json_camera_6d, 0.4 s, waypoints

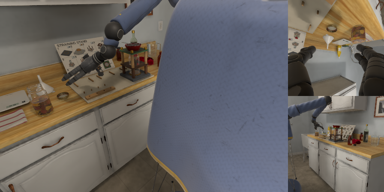R -390 -118 857, -81 39 43, -19 52 -83, 124, tips 0 -75 177, 15 72 178, -15 72 178. Base. Camera 1426, -2 -85 -52
{"arm": {"position": [-0.390, -0.118, 0.857], "rotation": [0.547, 0.762, 0.346, -0.192, 0.516, -0.835], "gripper": 0.124, "thumb": [0.000, -0.075, 0.177], "index": [0.015, 0.072, 0.178], "middle": [-0.015, 0.072, 0.178]}, "base": [0.000, 0.000, 0.000]}

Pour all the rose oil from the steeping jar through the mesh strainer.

{"arm": {"position": [-0.448, -0.030, 0.824], "rotation": [0.462, 0.783, 0.417, -0.113, 0.518, -0.848], "gripper": 0.125, "thumb": [0.000, -0.075, 0.177], "index": [0.015, 0.073, 0.178], "middle": [-0.015, 0.073, 0.178]}, "base": [0.000, 0.000, 0.000]}
